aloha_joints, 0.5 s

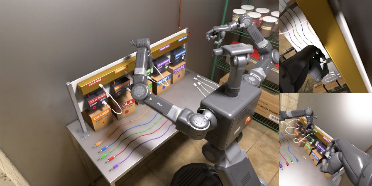R joints 106 86 -53 109 123 -75 8, 340 -311 458, 20 42 -88, 79 47 40, 18, tips 17 24 106, 17 70 108, 6 44 74, -10 40 66, -22 39 59. L joints 97 15 -59 65 88 -102 150, 568 2 347, 18 -83 -53, 2 -54 84, 0, tips 15 -36 105, 18 -58 108, 6 -45 63, -10 -43 56, -22 -41 51. Torso joints 309. Base. Camera -334 810 1103, 61 -46 -64, -64 -76 -6
[1.701, 0.255, -1.030, 1.128, 1.534, -1.774, 2.621, 0.00, 0.015, -0.036, 0.105, 0.018, -0.058, 0.108, 0.006, -0.045, 0.063, -0.010, -0.043, 0.056, -0.022, -0.041, 0.051, 1.848, 1.507, -0.925, 1.911, 2.151, -1.309, 0.143, 0.19, 0.017, 0.024, 0.106, 0.017, 0.070, 0.108, 0.006, 0.044, 0.074, -0.010, 0.040, 0.066, -0.022, 0.039, 0.059, 0.309, 0.000, 0.000, 0.000]

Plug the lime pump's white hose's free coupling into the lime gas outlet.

[1.718, 0.226, -1.034, 1.060, 1.525, -1.772, 2.585, 0.00, 0.022, -0.061, 0.088, 0.025, -0.031, 0.087, 0.006, -0.045, 0.063, -0.011, -0.043, 0.056, -0.022, -0.041, 0.052, 1.845, 1.505, -0.927, 1.906, 2.150, -1.308, 0.139, 0.19, 0.017, 0.024, 0.106, 0.017, 0.070, 0.108, 0.006, 0.044, 0.073, -0.010, 0.040, 0.066, -0.021, 0.039, 0.059, 0.309, -0.001, 0.000, 0.000]
